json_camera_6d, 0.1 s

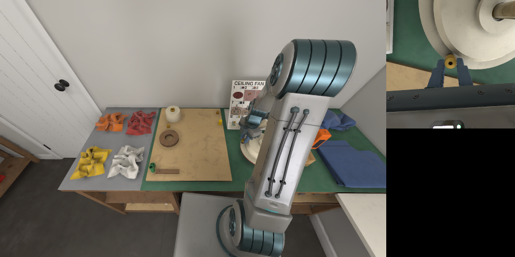R 275 57 765, 0 64 77, 37 71 -60, 21. Base. Camera 716, 0 -64 -77
{"arm": {"position": [0.275, 0.057, 0.765], "rotation": [0.929, -0.283, 0.237, 0.369, 0.713, -0.596], "gripper": 0.021}, "base": [0.000, 0.000, 0.000]}

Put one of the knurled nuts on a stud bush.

{"arm": {"position": [0.276, 0.057, 0.766], "rotation": [0.962, -0.210, 0.176, 0.274, 0.738, -0.617], "gripper": 0.017}, "base": [0.000, 0.000, -0.001]}
